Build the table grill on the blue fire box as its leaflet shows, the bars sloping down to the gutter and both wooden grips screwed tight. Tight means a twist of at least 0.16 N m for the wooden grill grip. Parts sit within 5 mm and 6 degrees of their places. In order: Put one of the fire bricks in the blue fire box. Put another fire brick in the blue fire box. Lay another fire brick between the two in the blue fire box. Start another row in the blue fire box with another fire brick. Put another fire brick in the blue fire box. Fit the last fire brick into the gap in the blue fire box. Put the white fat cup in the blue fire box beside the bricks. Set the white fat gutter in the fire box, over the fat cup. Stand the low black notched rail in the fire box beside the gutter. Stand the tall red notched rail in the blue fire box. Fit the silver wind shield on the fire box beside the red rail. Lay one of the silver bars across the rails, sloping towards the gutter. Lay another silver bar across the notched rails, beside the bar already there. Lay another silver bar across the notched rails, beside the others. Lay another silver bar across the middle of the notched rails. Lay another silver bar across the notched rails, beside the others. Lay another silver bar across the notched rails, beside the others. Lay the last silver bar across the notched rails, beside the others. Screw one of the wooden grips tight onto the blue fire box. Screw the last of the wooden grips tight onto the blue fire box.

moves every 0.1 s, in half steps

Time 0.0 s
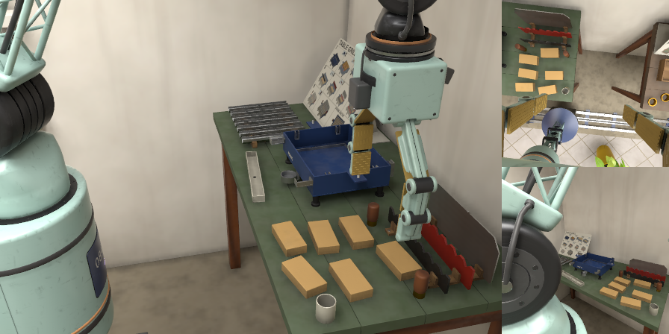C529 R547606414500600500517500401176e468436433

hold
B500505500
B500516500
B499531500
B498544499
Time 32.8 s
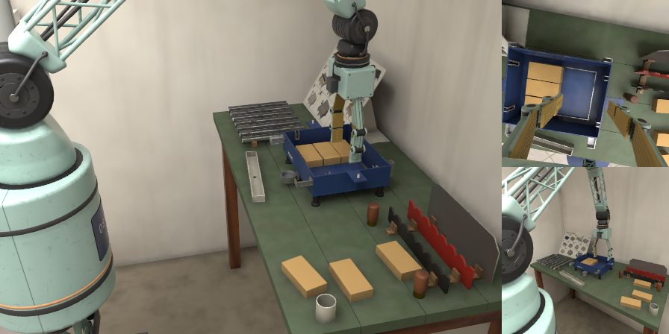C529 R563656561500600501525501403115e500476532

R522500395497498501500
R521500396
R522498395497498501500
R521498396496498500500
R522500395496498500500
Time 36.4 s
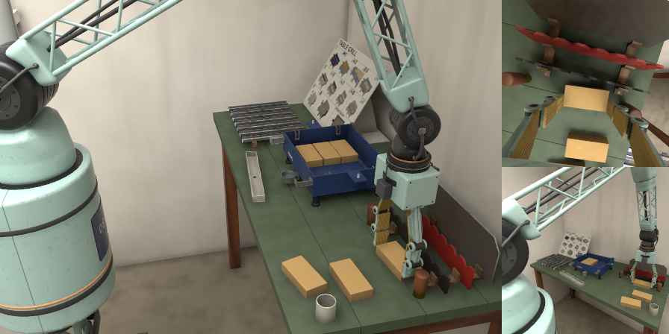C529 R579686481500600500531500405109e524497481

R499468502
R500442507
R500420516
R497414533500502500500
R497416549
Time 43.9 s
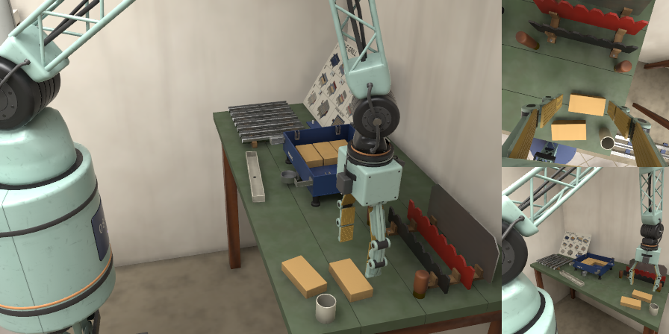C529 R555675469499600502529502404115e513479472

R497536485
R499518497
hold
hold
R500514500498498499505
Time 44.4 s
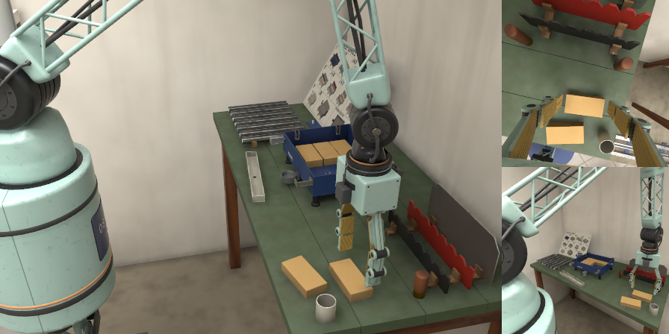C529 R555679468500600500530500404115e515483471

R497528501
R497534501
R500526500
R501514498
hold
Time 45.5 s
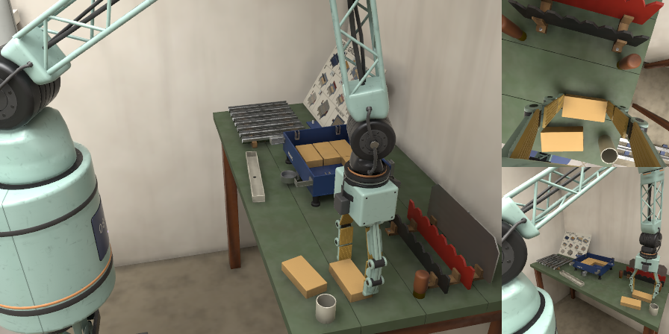C529 R554685468500600500530500405109e519488471

hold
hold
R499498502
R499480502
R500458507
R498436527
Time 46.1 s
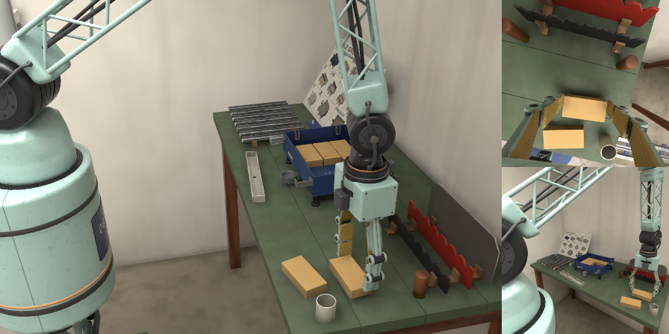C529 R554681468500600500530500405109e516485471

R497428549
R497432572499502502500
R497444589
R500456599501502503500
R497464605502502501500
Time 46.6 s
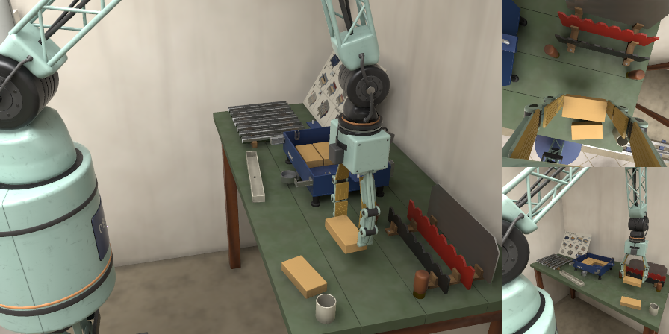C529 R553665488500600499528499404109e507472487

R498470607503502499500
R497474609504502500500
R498474607503502502500
R498476607503502502500
R497478609
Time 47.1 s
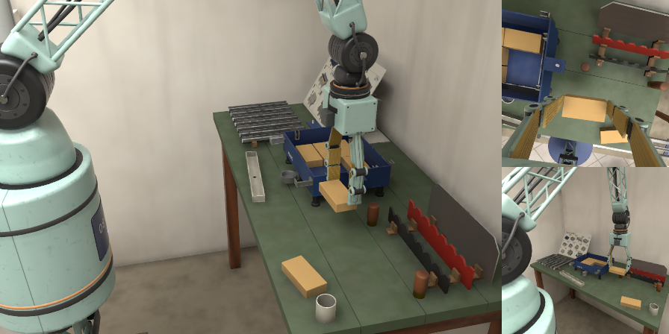C529 R553658517500600499526499403109e501468507

R497478609503502499500
R497478609503504499500
R495480608
R497482609504502500500
R497488609
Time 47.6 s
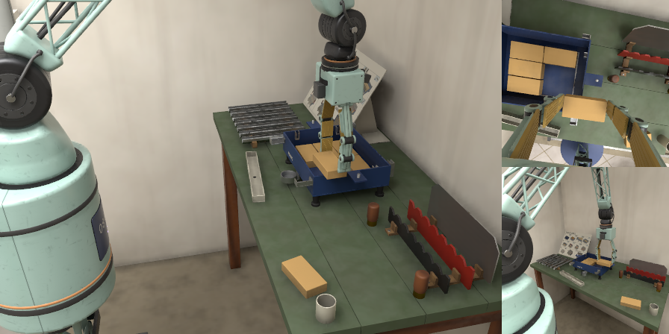C529 R551652547500600499523499403109e494467526

R499504606506502501500
R497522600506502501500
R500546576506502501500
R500560548509502501500
R500560521
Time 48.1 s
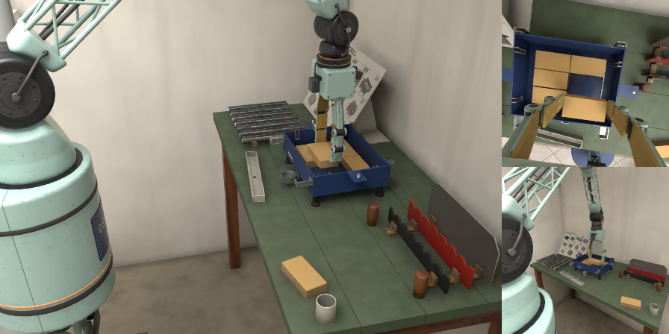C529 R551661569499600501521501402109e496476540

R500546504507500500500
R501524498
hold
hold
hold
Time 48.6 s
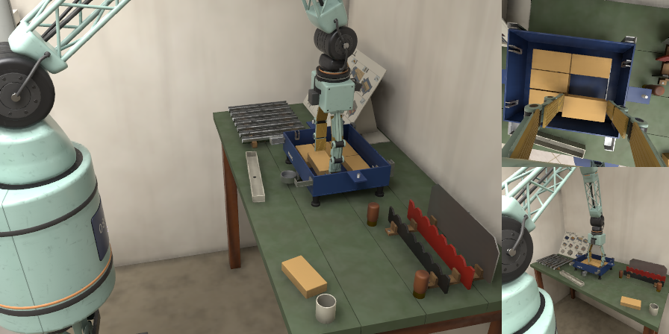C529 R551667570499600504521504402109e499480540

hold
R501504498
R501508498502498501500
R501510498
R498508499
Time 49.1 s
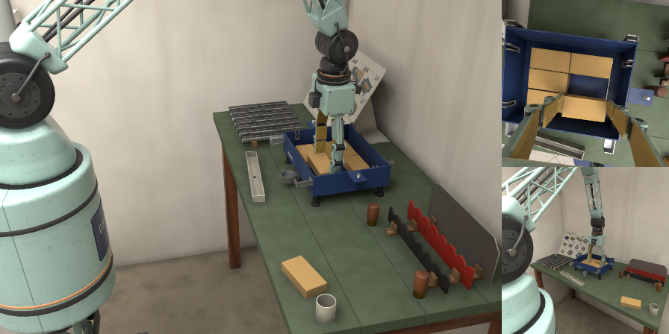C529 R551669570499600505522505403109e501481540

R500508500
R500510500
R500510500
R500508500
R498506499
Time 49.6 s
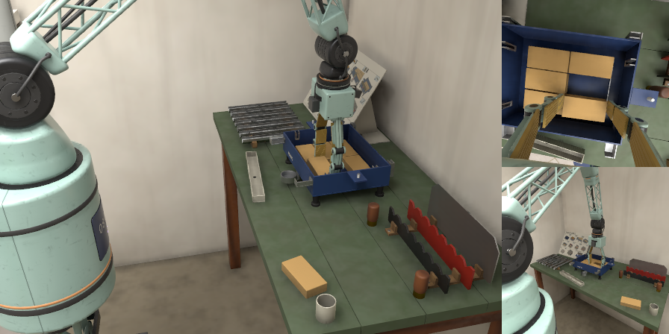C529 R551672570499600505522505403109e502483541

R497506498
R496504500
hold
R498500499
R500504500
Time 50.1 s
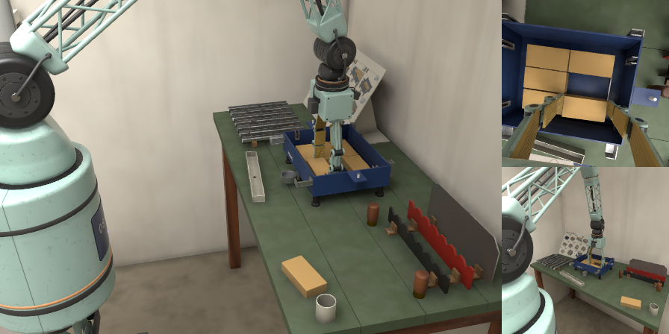C529 R550673570499600505522505403109e502484541

R500504500
hold
hold
R500500500500500500510
R500500500500500500505
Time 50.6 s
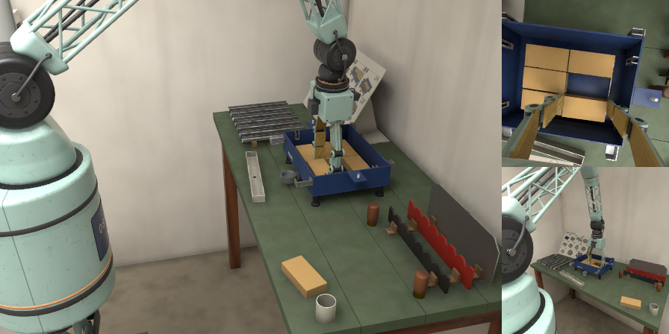C529 R550674570499600505522505403110e503484542

hold
hold
R500498500
R500484500498500499500
R499464497
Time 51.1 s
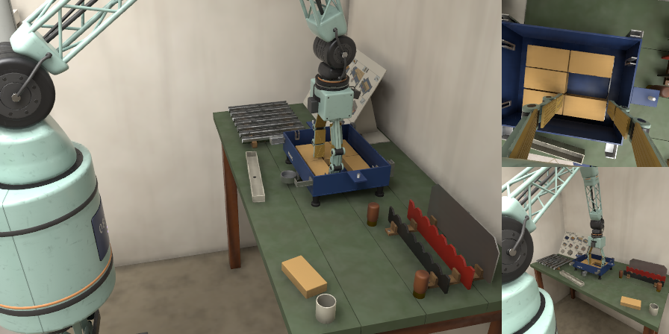C529 R550671570499600504522504403114e502483541

R498442492496500500500
R497426485496500500500
R491426464496498500500
R485434438496496500500
R480464415495494501500
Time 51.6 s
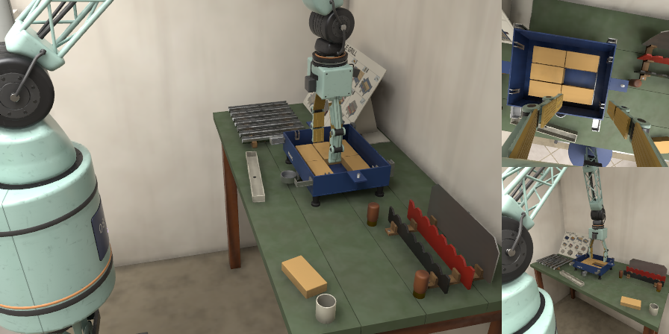C529 R548654559501600501524501403114e493469534

R476494403496492502500
R476518398499492502500
R474524397499492502500
R473524399497494501500
R475526400496494502500
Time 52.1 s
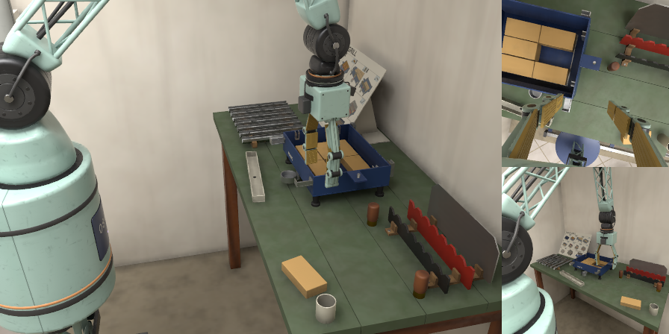C529 R541658532501600501531501405114e495465518

R475526400496492502500
R475526400497492501500
R473526399497494501500
R473526399497494501500
R475526400496494500500
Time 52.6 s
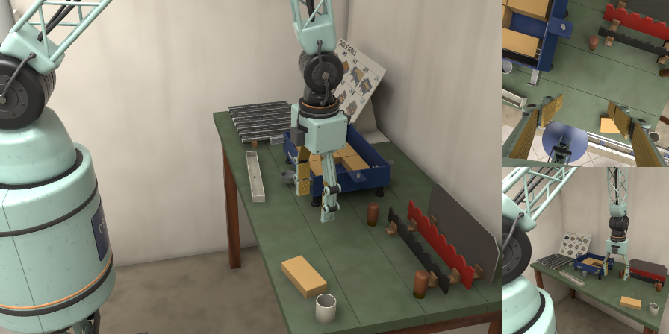C529 R534665504500600502538501407114e501467500

R475526400496494500500
R474528402497492501500
R475528400497492501500
R475530404497494501500
R477532413497494501500
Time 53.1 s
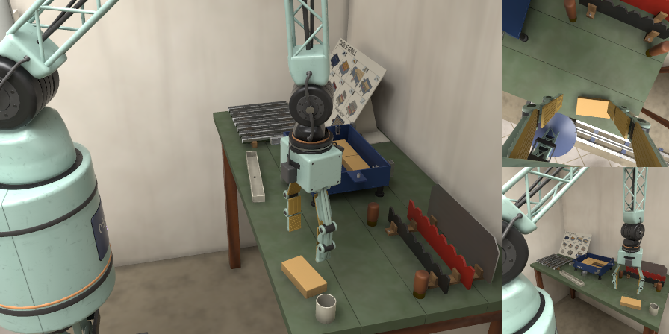C529 R527673478501600501543501410114e507471480

R483534434
R489532463
R496522486
R500510496
hold
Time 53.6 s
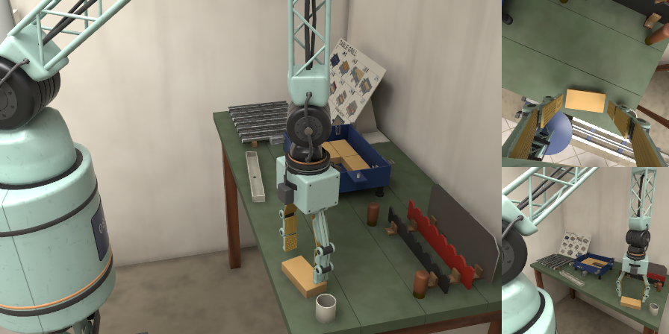C529 R525679471500600500545500411114e511477472

hold
R500516500500498500506
R498530499
R501534498
R500526500500502500500
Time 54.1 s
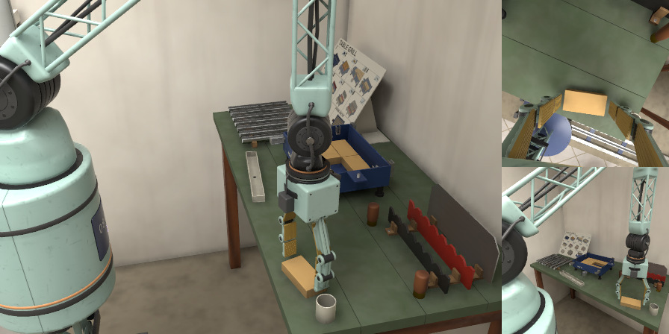C529 R525684470500600500545500411120e514482471

R500514500
hold
hold
hold
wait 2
R500500500500500500480
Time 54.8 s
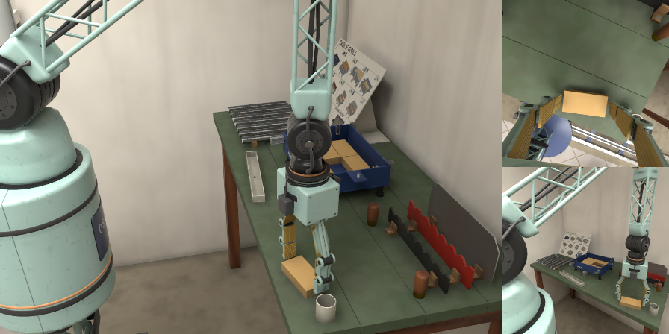C529 R525686470500600500545500411120e515483471

hold
hold
hold
hold
hold
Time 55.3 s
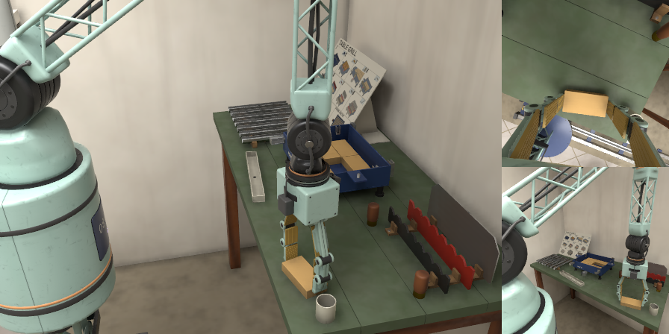C529 R525686470500600500545500411109e515483471

R500490500
R501472503
R503448511
R509428524
R516424544500502500500
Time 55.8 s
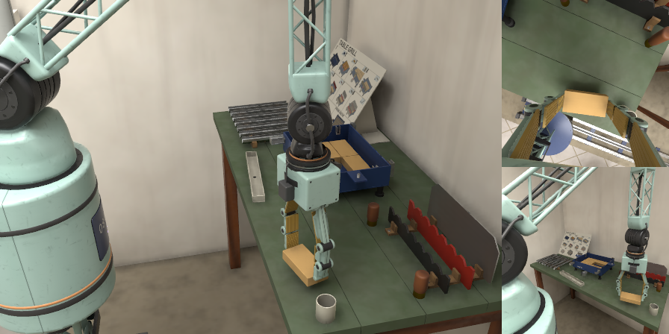C529 R526676473501600500545500410109e509474474

R523430564499504502500
R527444581499506502500
R531456590502506501500
R534466596503506499500
R535472599503506499500
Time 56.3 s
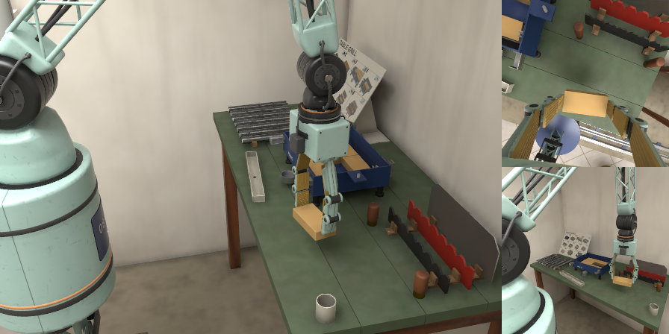C529 R533661494499600499540499408109e499464492

R536478602503506499500
R536482602504506498500
R536482602504506498500
R534482601504506498500
R534482601505506499500
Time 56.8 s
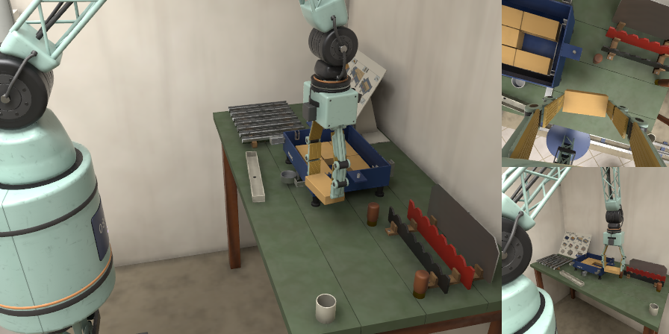C529 R543656521499600498534498406109e496464511

R534482601505506499500
R537482600504506498500
R537486600504508498500
R536488602503508499500
R536492602505506499500
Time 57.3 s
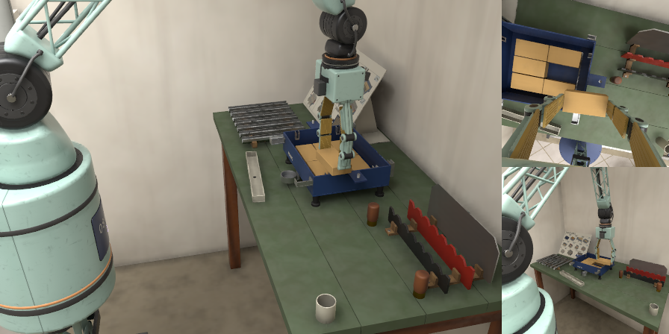C529 R552652549499600498527499404109e494467527

R535504599505506499500
R534520596505506499500
R527538581508504498500
R518558552508502498500
R511562525508502498500
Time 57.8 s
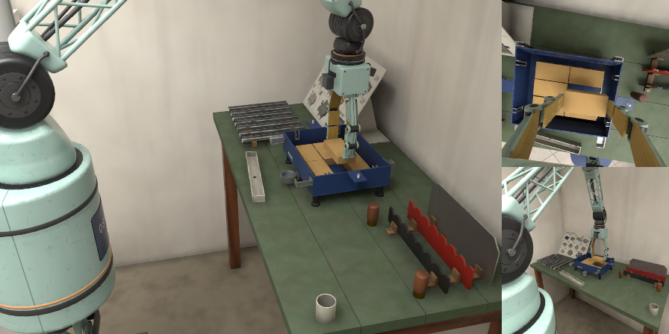C529 R560659571498600500523501403109e499479540

R507552508508502498500
R501532498
R500514496
hold
hold
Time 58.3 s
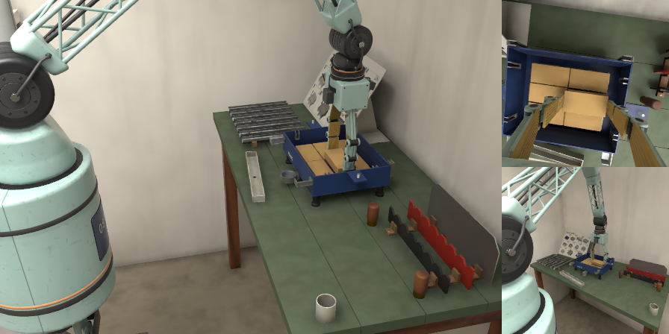C529 R561667572499600504522504403109e503484540

hold
R500500500
R501506498
R501510498
R501510498
R500508500
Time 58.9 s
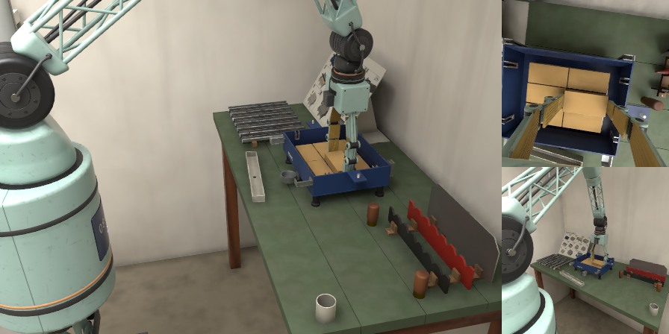C529 R561669572499600504522504403109e504486540

R500508500
R500510500
R500508500
R500508500
R500506500
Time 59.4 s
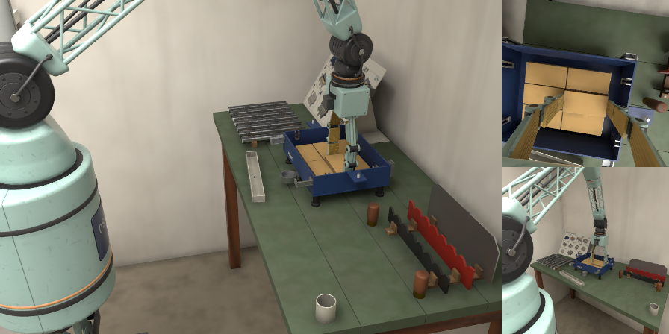C529 R561672572499600504522504403109e505488541

R500504500
R500502500
hold
R500502500
R500504500
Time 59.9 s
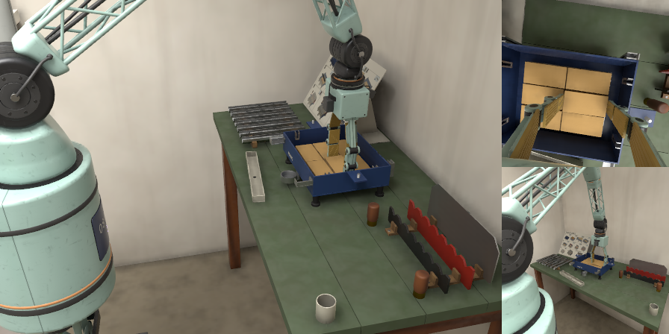C529 R561673572499600504522504403109e506488541

hold
hold
hold
hold
R500500500500500500510
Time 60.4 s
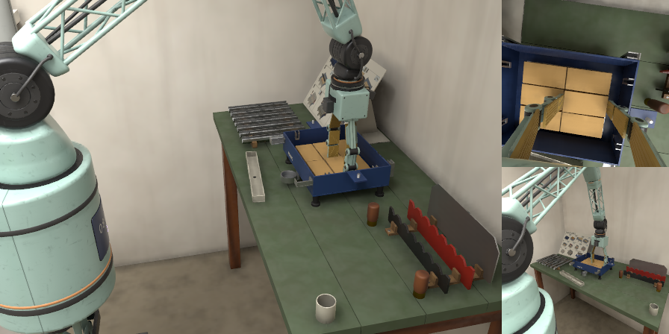C529 R561674572499600504522504403109e506489541

R500500500500500500506
hold
hold
R500496500
R500488500
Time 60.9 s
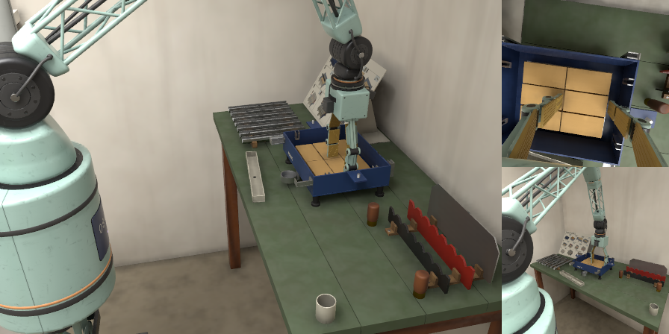C529 R561674572499600504522504403115e506489541

R498480499
R498480499
R500484500
hold
hold
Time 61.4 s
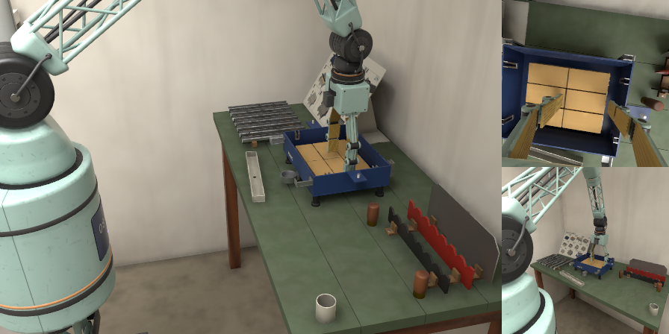C529 R561669572499600504522504403115e504486540

hold
hold
R499480497500500500460
R498460492498500499460
R494442471496500500460
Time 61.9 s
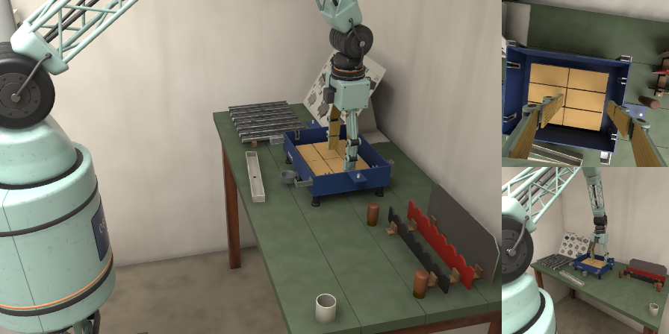C529 R561665571500600504522504403108e502482539

R490442450496500500460
R485452426496500500462
R480468410
R481488401
R480498396496502502500
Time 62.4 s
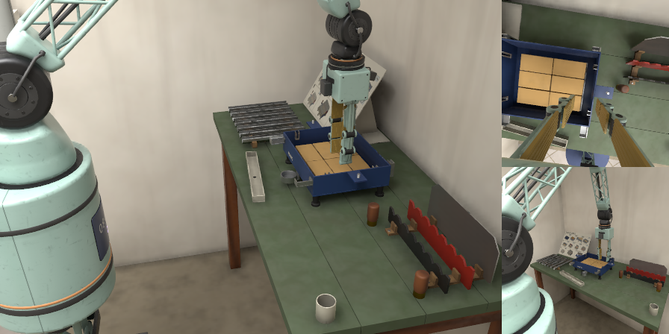C529 R557655551501600502522501402056e497470526

R478506397
R478510397
R479512397
R479514397
R478516397
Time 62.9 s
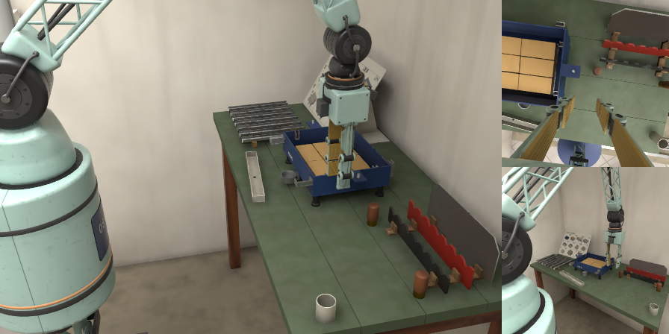C529 R551657523500600501521501402056e499467510

R479514397
R477512399
R477512399
R479514397
R480514398497502501500
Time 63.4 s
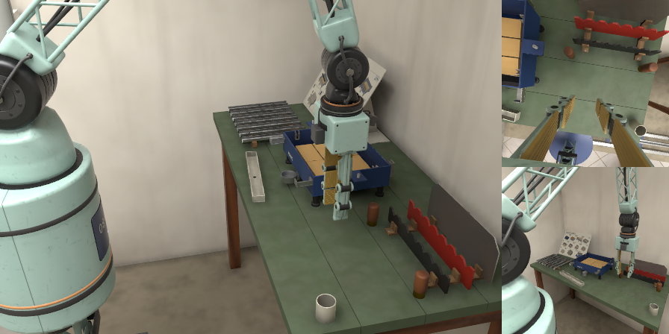C529 R545661495500600502521501402056e502466491

R479514400
R479514397
R479514397
R479514397
R479516397
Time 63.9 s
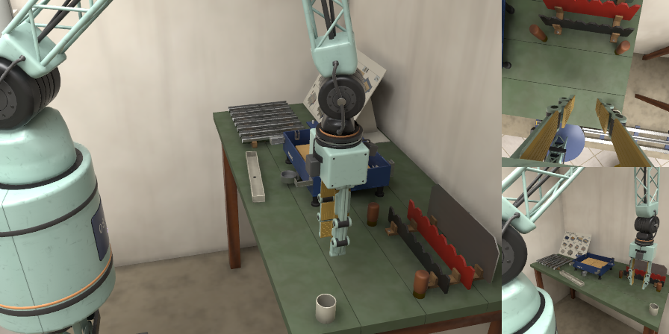C529 R539664468500600502521502402056e503468470

R479518400
R479522405
R483524414496502500500
R488526437
R493524464
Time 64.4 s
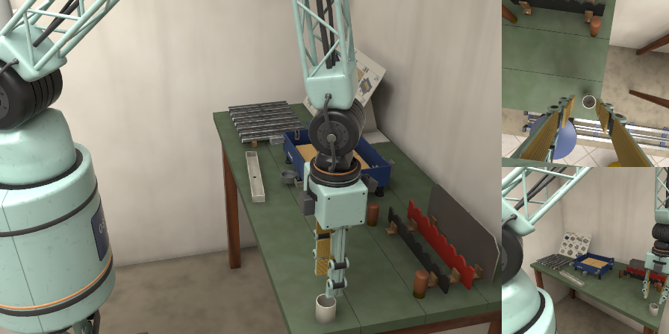C529 R534670444500600502520502402056e503472450

R496516486
hold
hold
hold
R501516498
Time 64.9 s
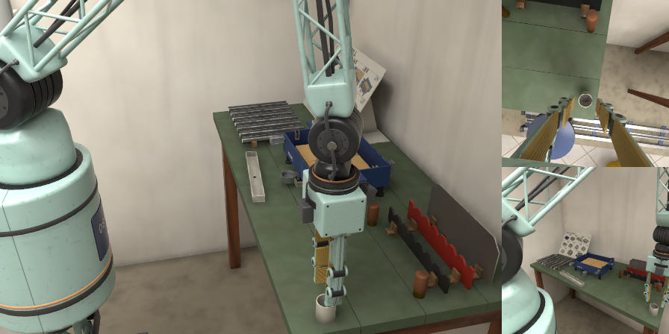C529 R534672442500600500520500402056e504474450

R501532498
R501538498
R500532500
R500528500
R500526500
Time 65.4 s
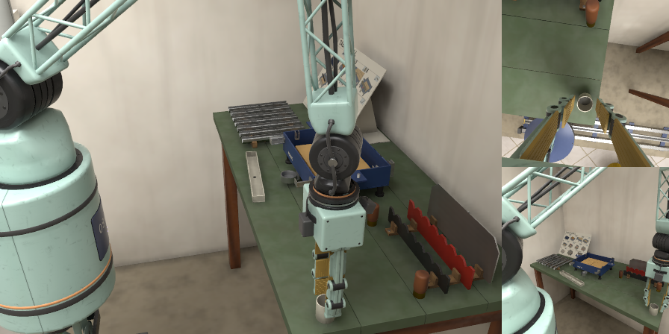C529 R534680442500600500520500402056e510481448

R500516500
hold
hold
R500500500500500500479
hold
hold
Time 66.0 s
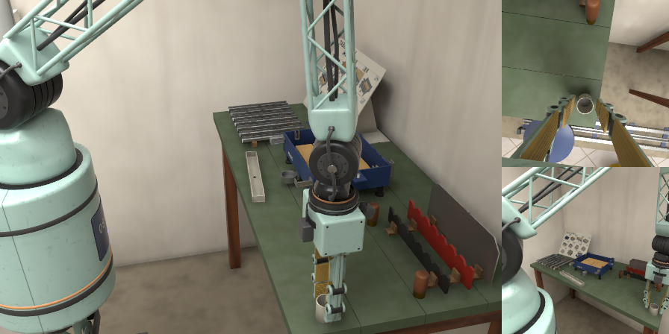C529 R534683442500600500520500402052e511483448

hold
hold
hold
R499496502500500500494
R499478502
R499458509
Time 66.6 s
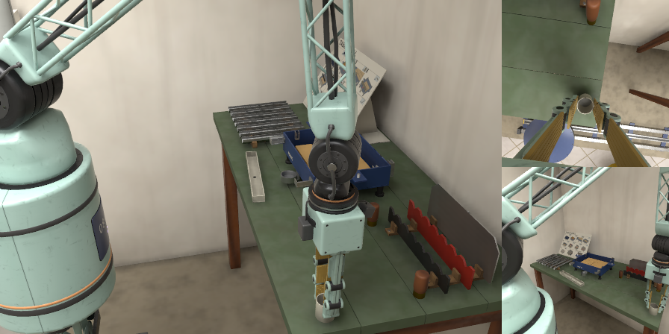C529 R534681442500600500520500402040e510481448

R498448536
R495452569
R493462595
R493474607
R492482609
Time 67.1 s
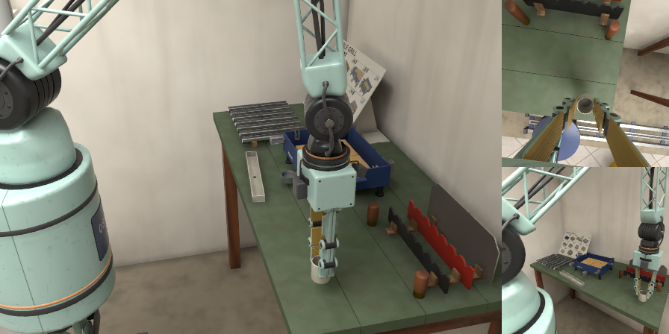C529 R532670461501600499520499402040e505470466

R491482611503498502500
R491478611
R491480611
R491480611
R491480611
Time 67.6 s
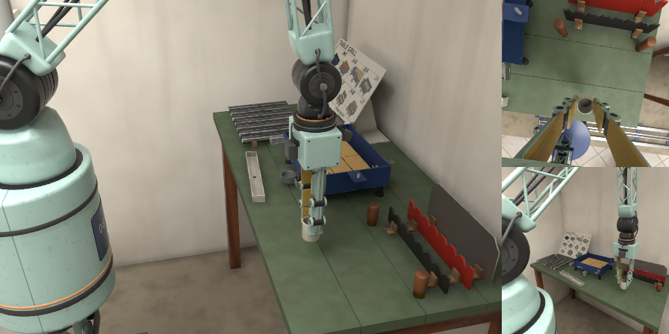C529 R530665488501600499520499402040e501465490

R491480611
R491480611
R491480611503498502500
R490480612
R492480613
